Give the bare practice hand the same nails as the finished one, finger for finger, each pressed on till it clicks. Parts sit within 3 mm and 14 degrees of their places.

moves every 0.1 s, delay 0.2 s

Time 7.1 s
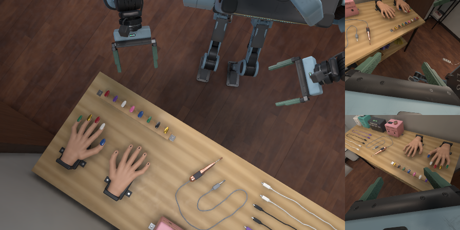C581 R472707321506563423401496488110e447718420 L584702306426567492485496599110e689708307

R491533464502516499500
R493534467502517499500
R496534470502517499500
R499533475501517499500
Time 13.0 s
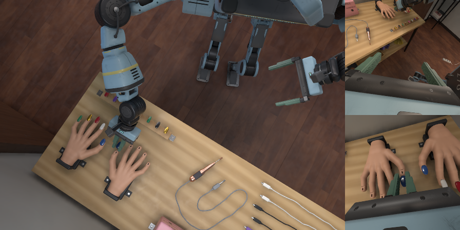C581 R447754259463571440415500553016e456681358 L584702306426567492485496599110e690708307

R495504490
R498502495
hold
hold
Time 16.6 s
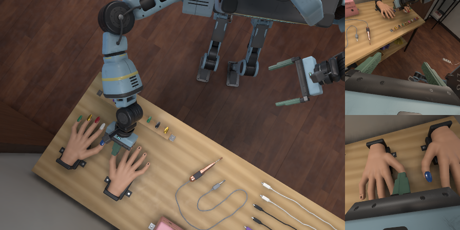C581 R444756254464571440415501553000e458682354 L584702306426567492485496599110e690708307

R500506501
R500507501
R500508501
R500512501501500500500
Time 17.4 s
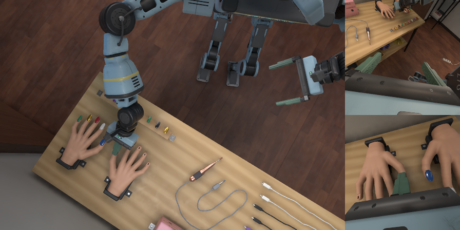C581 R444758254462570439415500553000e458684354 L584702306426567492485496599110e690708307

hold
R500506503
R501494506503500498525
R504485522503500498500
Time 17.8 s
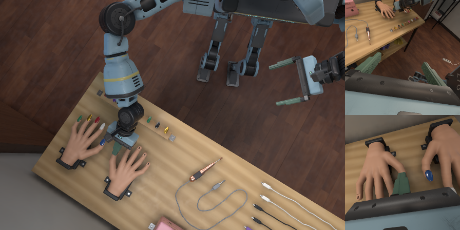C581 R444758254462570439415500553000e458684354 L584702306426567492485496599110e690708307

R507480537502500499500
R506488548e478497544
R502497552e477506550
R500502554e478514555
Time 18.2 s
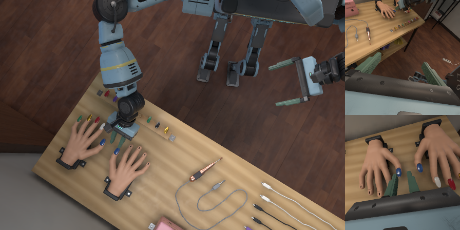C581 R447752268464572441415500553025e451680368 L584702306426567492485496599110e690708307

R500501554
R502502551501501499500
R503503545
R505506534
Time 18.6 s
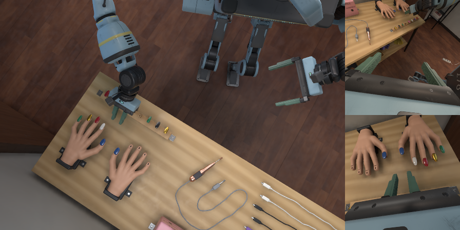C581 R447752291464572441415500553025e443688391 L584702306426567492485496599110e689708307

R506507522
R504504511
hold
hold
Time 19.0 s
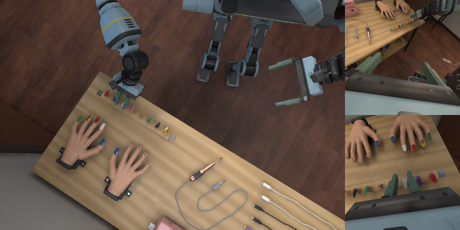C581 R449754302464573442415500553025e442696403 L584702306426567492485496599110e689708307

hold
hold
R500507500
R500512500
R500513499
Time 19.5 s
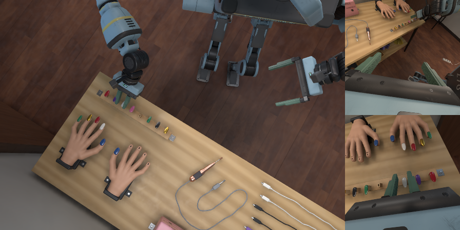C581 R449755302464573442415500553025e442696402 L584702306426567492485496599110e689708307

R500511499500499500500
R500507500
R500502501
hold
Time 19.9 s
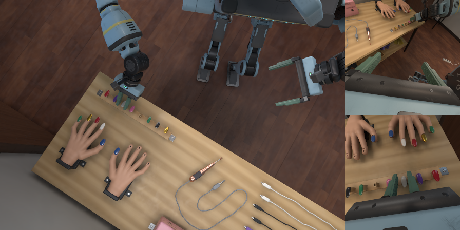C581 R449760301464573442415500553025e442695401 L584702306426567492485496599110e689708307

hold
R500499499
hold
hold
hold
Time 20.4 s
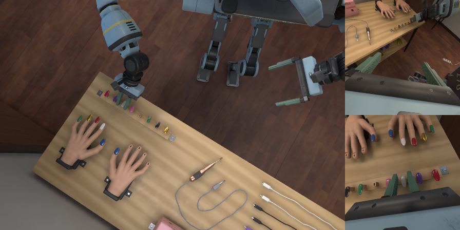C581 R449760301464573441415500553025e442695401 L584702306426567492485496599110e689708307

R500500500500500500475
hold
hold
hold
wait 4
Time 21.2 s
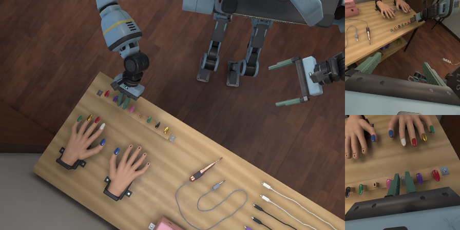C581 R449759301464573441415500553013e442695401 L584702306426567492485496599110e689708307

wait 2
R500492500
R501484498
R506483488
R511486475
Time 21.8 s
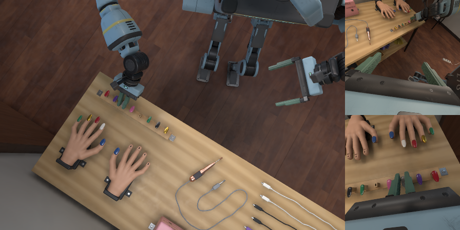C581 R449756301464573441415500553012e442695402 L584702306426567492485496599110e689708307

R516492464
R519497459
R521499457e517480445
R520499457499500500500
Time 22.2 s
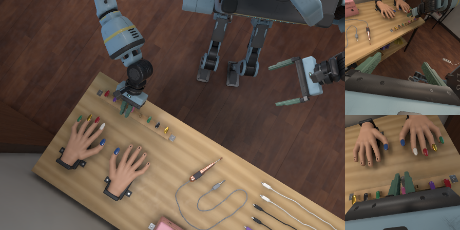C581 R456752287464573442415500553012e445682383 L584702306426567492485496599110e689708307

R516502461
R510503467
R502504475
R497505483
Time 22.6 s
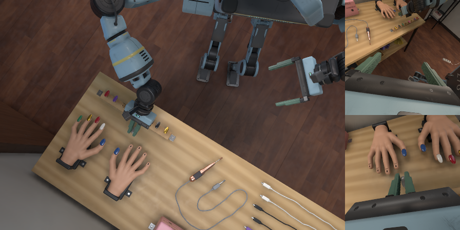C581 R462753270464573442415500553012e453678364 L584702306426567492485496599110e689708307

R496504491
hold
hold
hold
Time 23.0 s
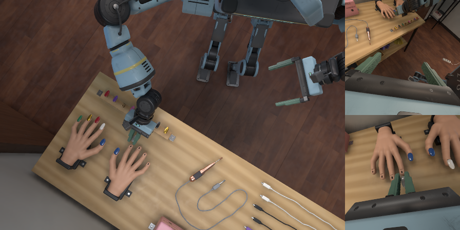C581 R461755265464573441415500553012e455679360 L584702306426567492485496599110e689708307

hold
R497500492
R494500485
R494501485
R495502489500500501500
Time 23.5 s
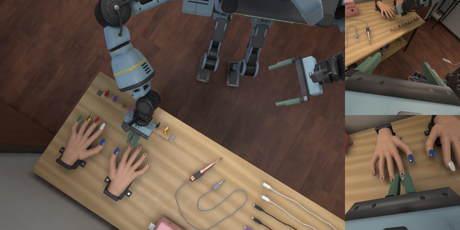C581 R460755262464573442415501553012e456679357 L584702306426567492485496599110e690708307

R498502495
hold
hold
R499503500
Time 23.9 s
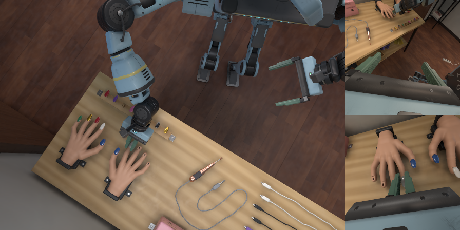C581 R459756259463572442415500553012e458680355 L584702306426567492485496599110e690708307

R499506500
R500507500
R500506500
R501506500
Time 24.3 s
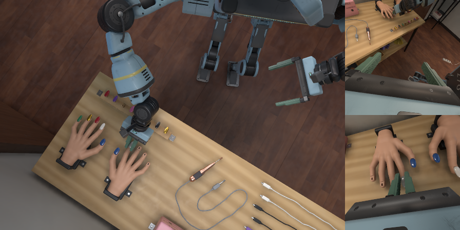C581 R458757259463572442415500553012e458680355 L584702306426567492485496599110e690708307

R501508500
R501511500
R500513500
R501515500
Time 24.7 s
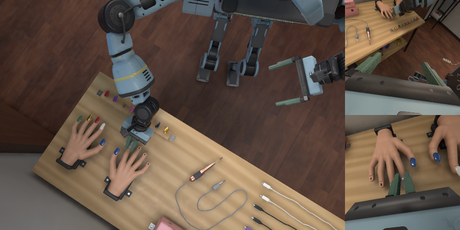C581 R458758259462571441415500553012e458681354 L584702306426567492485496599110e689708307

R500517500
R501517500
hold
hold
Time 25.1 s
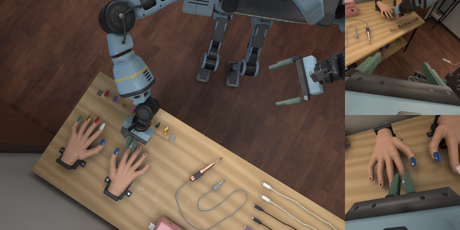C581 R458759259462571440415500553012e458682354 L584702306426567492485496599110e689708307

R500508500
R500503500502499498510
R500502500502499499507
hold
